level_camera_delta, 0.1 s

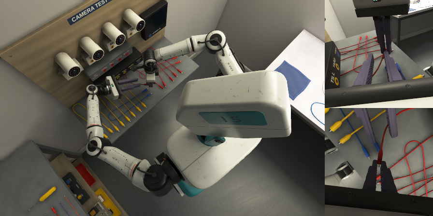R -31 966 507, 0 100 -1, -5 1 100, 10. L -111 932 496, 84 35 41, 44 0 -90, 28. Base. Camera 1038, 4 94 34, 100 -4 0

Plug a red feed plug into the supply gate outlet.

R488496512501472500490 L516506509 B500500500
